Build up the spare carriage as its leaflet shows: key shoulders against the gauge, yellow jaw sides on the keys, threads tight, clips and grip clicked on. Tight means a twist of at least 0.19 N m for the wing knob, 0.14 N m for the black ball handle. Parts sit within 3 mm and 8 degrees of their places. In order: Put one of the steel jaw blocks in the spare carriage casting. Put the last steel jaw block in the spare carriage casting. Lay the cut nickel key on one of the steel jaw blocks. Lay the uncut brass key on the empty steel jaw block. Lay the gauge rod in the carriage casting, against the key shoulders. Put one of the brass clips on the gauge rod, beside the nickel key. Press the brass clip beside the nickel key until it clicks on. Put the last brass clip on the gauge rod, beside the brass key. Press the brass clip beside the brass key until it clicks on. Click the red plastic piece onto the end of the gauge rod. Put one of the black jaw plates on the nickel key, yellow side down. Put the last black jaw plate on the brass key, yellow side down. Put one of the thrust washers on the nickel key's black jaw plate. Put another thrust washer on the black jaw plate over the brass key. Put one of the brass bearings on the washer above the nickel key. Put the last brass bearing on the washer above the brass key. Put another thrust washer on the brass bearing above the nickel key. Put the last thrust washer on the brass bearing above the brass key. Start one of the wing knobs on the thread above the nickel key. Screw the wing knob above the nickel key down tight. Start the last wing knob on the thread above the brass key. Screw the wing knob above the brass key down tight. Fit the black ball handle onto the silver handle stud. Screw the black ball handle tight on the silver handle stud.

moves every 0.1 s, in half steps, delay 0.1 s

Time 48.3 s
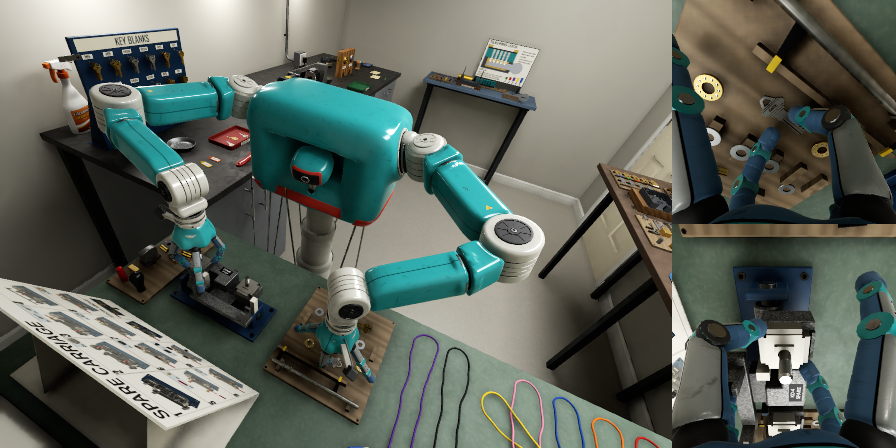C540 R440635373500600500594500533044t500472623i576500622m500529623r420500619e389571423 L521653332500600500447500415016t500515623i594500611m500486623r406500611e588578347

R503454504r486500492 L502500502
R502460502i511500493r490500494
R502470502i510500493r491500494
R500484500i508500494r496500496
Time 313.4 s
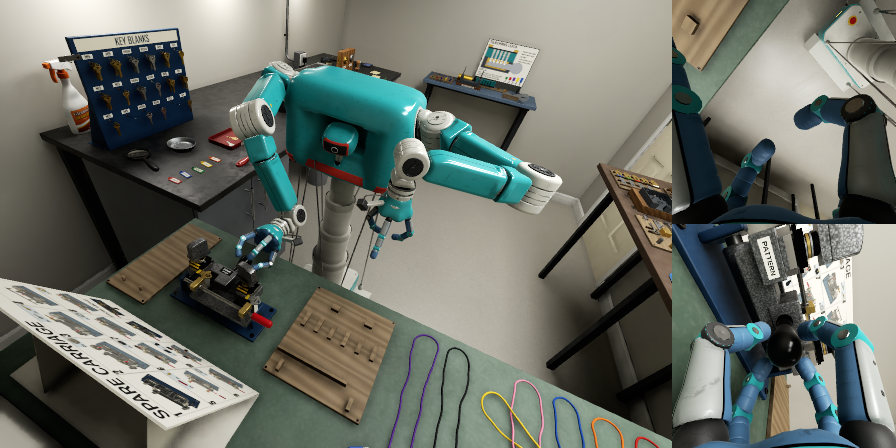C540 R464643384458500409426441534035t500476623i524500623m500524623r476500623e457578450 L550618393500600500410500544027t500520611i595500610m500480611r404500609e621573396

R502498502545500594500e502502500
R500496502529500560500
R500496502e500502500
hold
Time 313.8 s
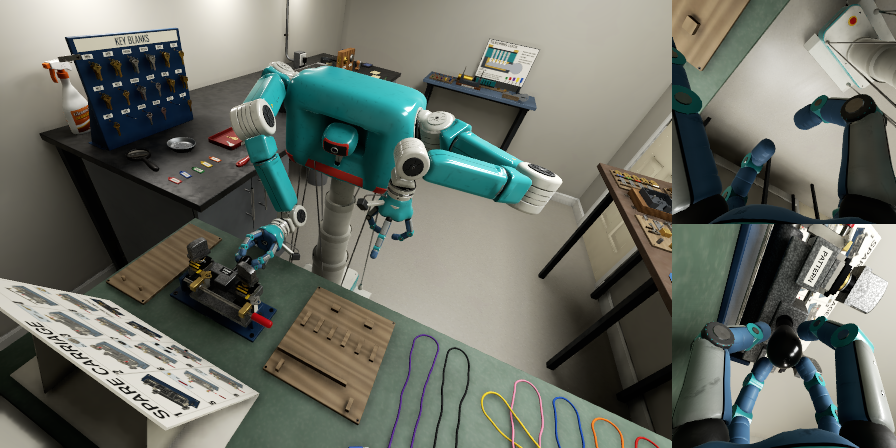C540 R464643385458500409470405514035t500476623i524500623m500524623r476500623e457578450 L550618393500600500410500544027t500520611i595500610m500480611r404500609e621573396

hold
Rt500504500i496500500m500495500r504500500
Ri495500500m500494500r505500500
Rt500504500i495500500r505500500
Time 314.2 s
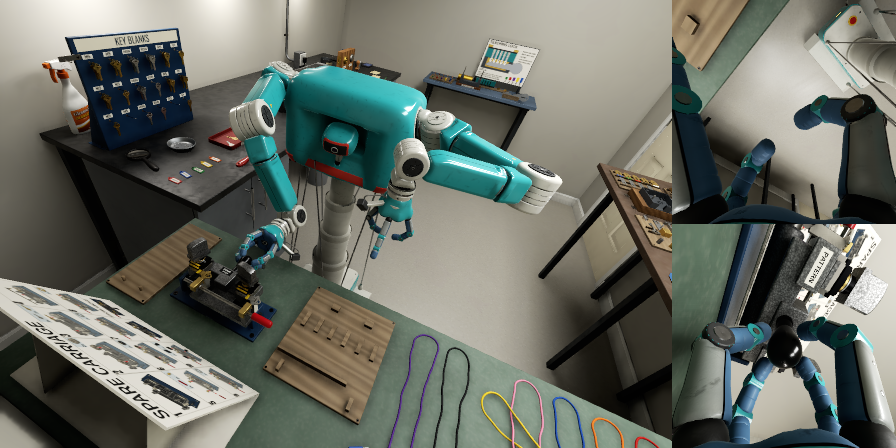C540 R464643385458500409470405514034t500476623i524500623m500524623r476500623e457579450 L550618393500600500410500544027t500520611i595500610m500480611r404500609e621573396

R500496502500500498500t500504500i495500500r505500500
Rt500504500i495500500m500499499r501500500
R500498500495500491500t500502499i496500498m500495498r504500498
R500498500479500457500t500507496i488500494m500486494r512500494e500502500
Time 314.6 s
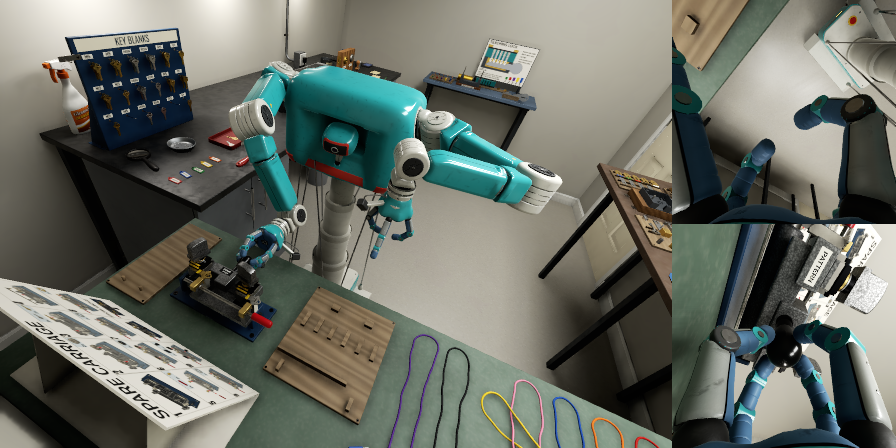C540 R464643385458500409469406514027t500480623i520500624m500521624r479500624e457578450 L550618393500600500410500544027t500520611i595500610m500480611r404500609e621573396

R500498502461500419500t500512493i481500489m500478489r520500489e504500499
R500498502455500402500t500514493i479500488m500477488r522500489e502498500
R500498502452500398500i479500489r521500489e502502500
R501498504452500398500r520500490e500502500
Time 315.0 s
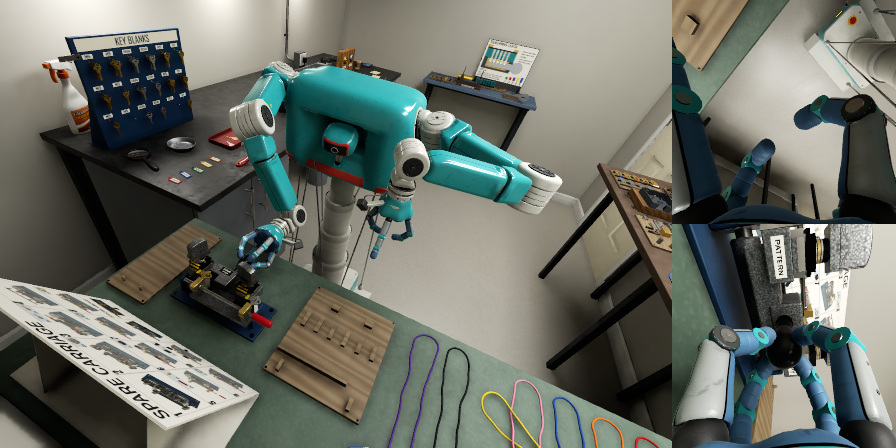C540 R464643384458500409429438533024t500482622i519500623m500519623r481500622e457578450 L550618393500600500410500544027t500520611i595500610m500480611r404500609e621573396

R501498504452500398500e500502500
R500498502452500398500e502502500
R500498502452500398500e502502500
R501498504452500398500e500502500
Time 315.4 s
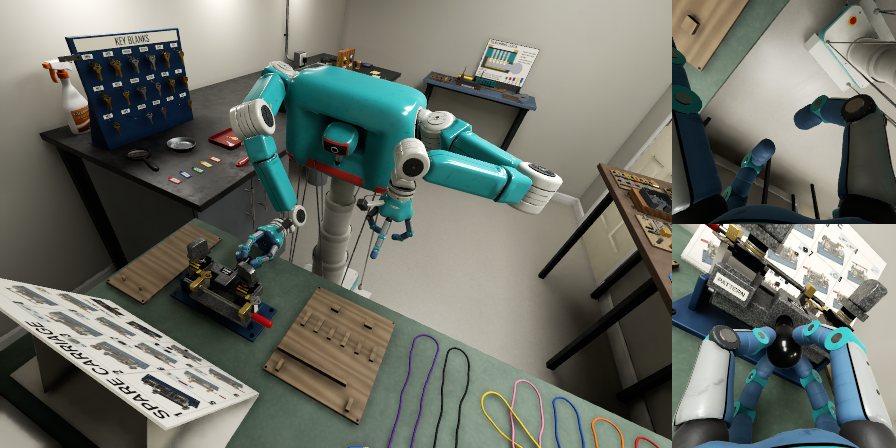C540 R464643384458500409413528540024t500482622i519500623m500519623r481500622e457578450 L550618393500600500410500544027t500520611i595500610m500480611r404500609e621573396

R500498502452500398500e500502500
R502498502452500398500e500504500
R503498504452500398500e500502500
R500498502452500396500e502500500
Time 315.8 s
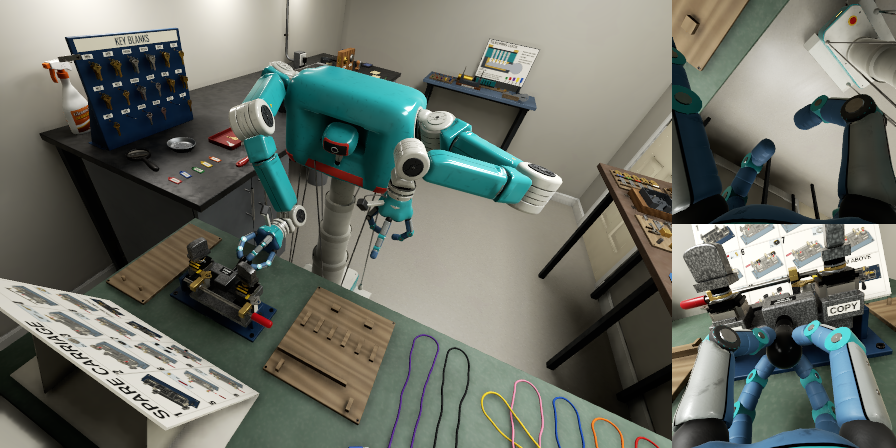C540 R464643384458500409461590518024t500481622i519500623m500519623r481500622e457579450 L550618393500600500410500544027t500520611i595500610m500480611r404500609e621573396

R502498502455500404500e502502500
R503498504473500441500
R502498502491500479500e500502500
R502498502497500496500
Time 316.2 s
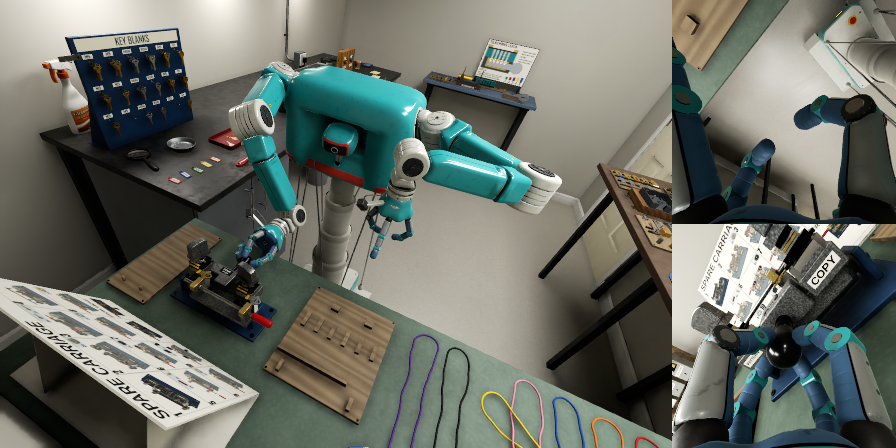C540 R464643384458500409514599494024t500481622i519500623m500519623r481500623e456579450 L550618393500600500410500544027t500520611i595500610m500480611r404500609e621573396

hold
Rt500510495i484500492m500483492r516500492
Rt500503499i494500498m500494498r506500498
Rt500499500i501500500m500501500r499500500
Rt500498500i502500500m500502500r498500500
R500498502505500509500t500497500i503500500m500503500r497500500
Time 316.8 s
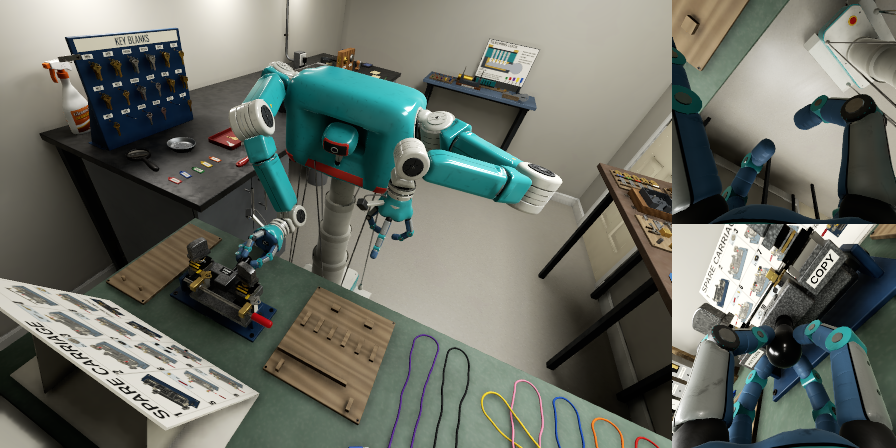C540 R464643384458500409516598492027t500480623i520500623m500520624r480500623e457579450 L550618393500600500410500544027t500520611i595500610m500480611r404500609e621573396

R500498502521500545500m500503500r497500500e502502500
R500496502537500581500e498502500
R500496500545500598500e496502501
R500496500548500602500i502500500m500502500r499500500e500498500
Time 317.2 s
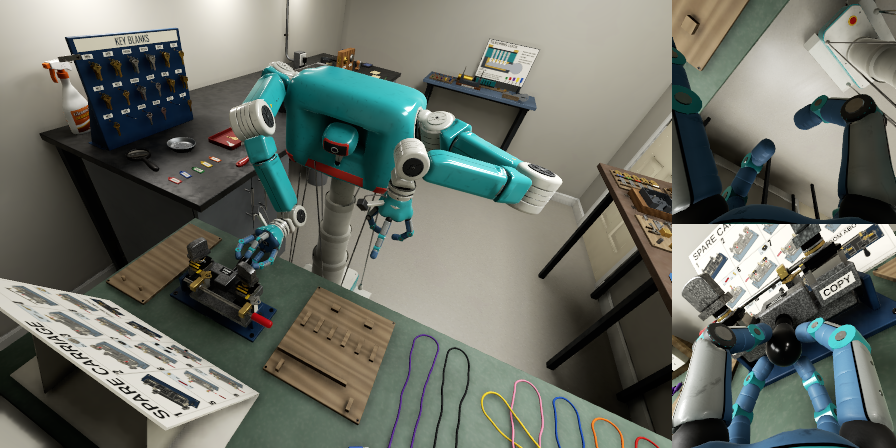C540 R464643385458500409474596512032t500477623i523500623m500523624r477500623e457579450 L550618393500600500410500544027t500520611i595500610m500480611r404500609e621573396

R500496502548500602500t500499500r499500500e500498500
R500496502548500602500r499500500e500500500
R500496502548500602500t500498500r499500500e500502500
R500498502548500602500e500502500
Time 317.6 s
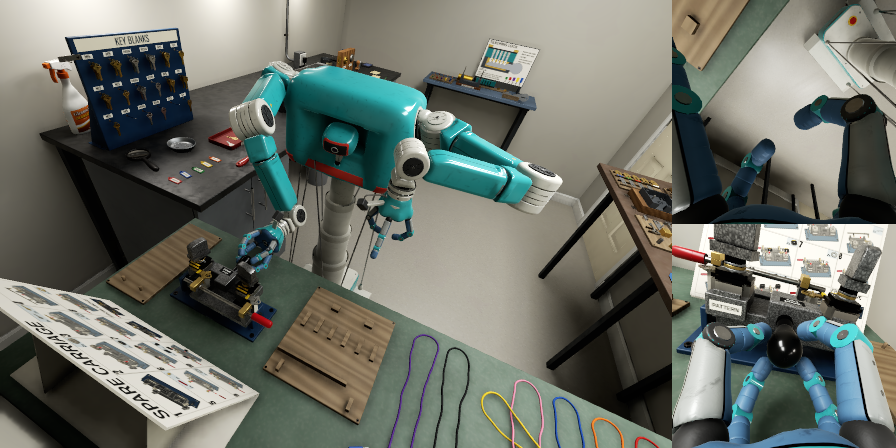C540 R464643384458500409418542538035t500476623i524500623m500524624r476500623e457578450 L550618393500600500410500544027t500520611i595500610m500480611r404500609e621573396

R500498502548500602500e500502500
R500496502548500602500e500500500
R500496502548498602500e498498500
R500498502548498604500e500502500
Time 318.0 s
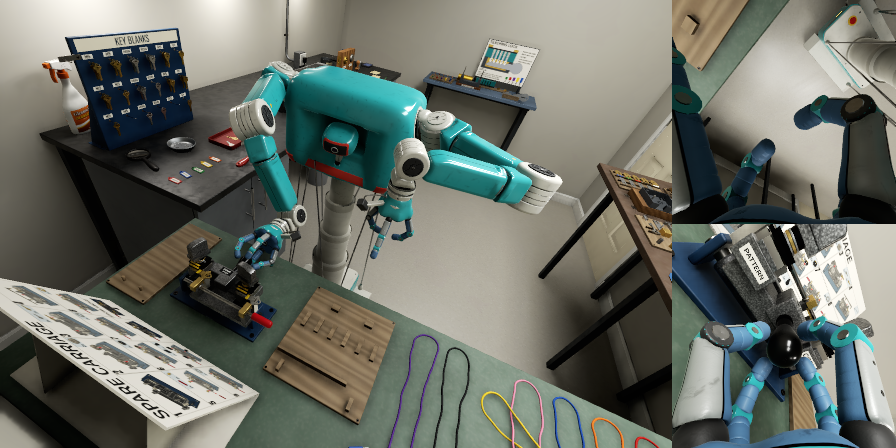C540 R464643384458500409417460539036t500475623i524500623m500525624r476500623e457578450 L550618393500600500410500544027t500520611i595500610m500480611r404500609e621573396

R500498500548500604500e500504500
R502498500543500595500e500504500
R500496502527500559500
R500496502510500523500
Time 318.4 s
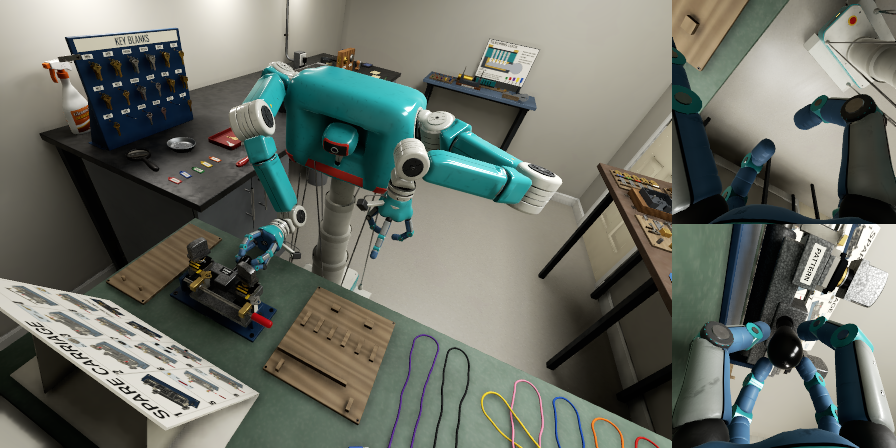C540 R464643384458500409462409518036t500475623i524500623m500525624r476500623e457579450 L550618393500600500410500544027t500520611i595500610m500480611r404500609e621573396

hold
hold
R500496502500500498500t500503500i496500500m500495499r504500500
Rt500504500i495500500m500494499r505500500
R500496502500500498500t500504500i495500500m500494500
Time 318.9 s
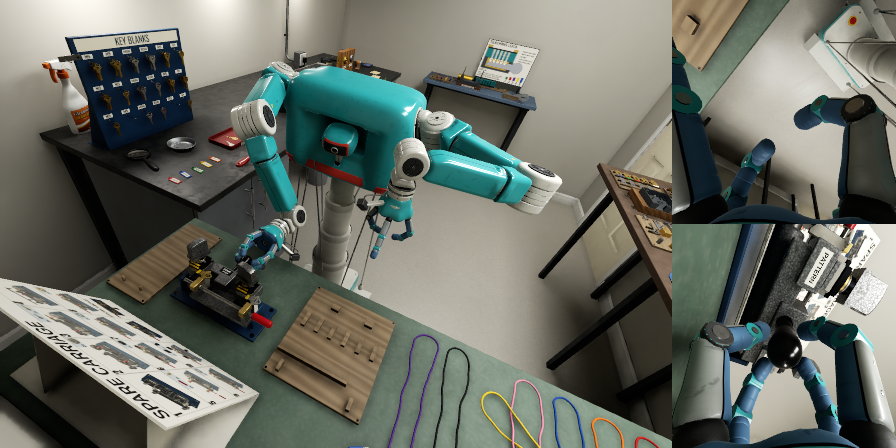C540 R464643384458500409471405514036t500475623i524500623m500525624r476500623e457578450 L550618393500600500410500544027t500520611i595500610m500480611r404500609e621573396

Rt500504500i495500500m500495500r505500500
R500498502500500498500t500504500i499500500m500501500r501500500
R500498500495500491500t500501500i498500499m500498499r501500499
R500498500479500457500t500505498i490500496m500489496r510500496e496506501
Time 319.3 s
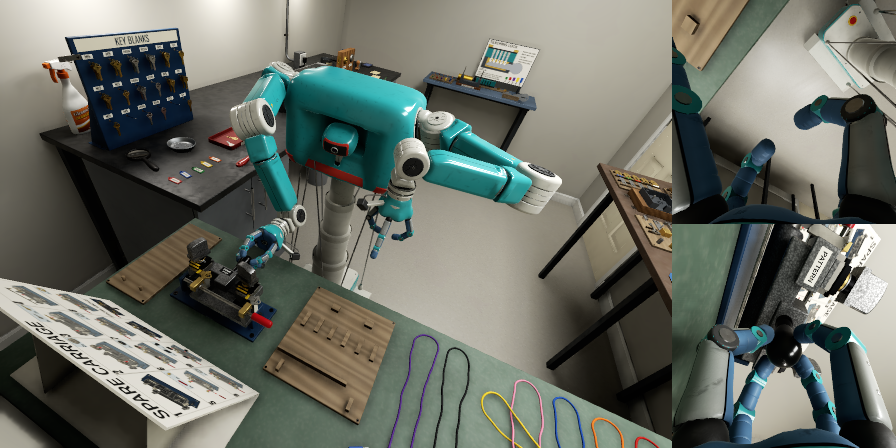C540 R464643385458500409470406514028t500479623i520500624m500520624r479500624e457578450 L550618393500600500410500544027t500520611i595500610m500480611r404500609e621573396

R500496502464500421500t500510495i482500491m500481491r518500491e498500500
R500498502455500402500t500514493i477500488m500476488r522500489e500500500
R500498502452500398500m500478488r521500489e502502500
R500498502452500398500e502502500
